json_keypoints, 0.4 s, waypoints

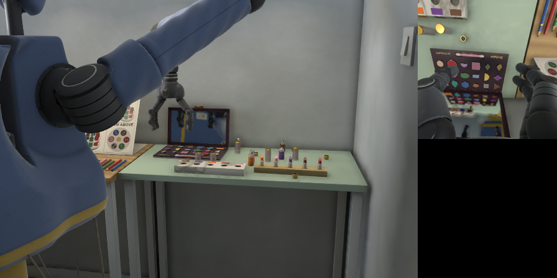R 684 -10 132, 0 0 -100, -30 95 0, 121, tips 0 -74 177, 15 70 178, -15 69 178. Base. Camera -599 -966 459, 83 51 -24, 52 -86 -1
{"arm": {"points": [684.4, -10.6, 252.0, 705.7, -77.5, 131.9, 663.0, 56.6, 132.1], "thumb": [0.0, -73.9, 176.6], "index": [15.2, 69.7, 178.2], "middle": [-15.2, 69.1, 178.1]}, "base": [0.0, 0.0, 0.000]}

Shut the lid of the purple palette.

{"arm": {"points": [682.0, -11.1, 295.5, 707.4, -63.0, 175.6, 664.5, 43.9, 175.6], "thumb": [0.0, -62.7, 176.9], "index": [15.2, 52.5, 178.3], "middle": [-15.2, 52.0, 178.3]}}
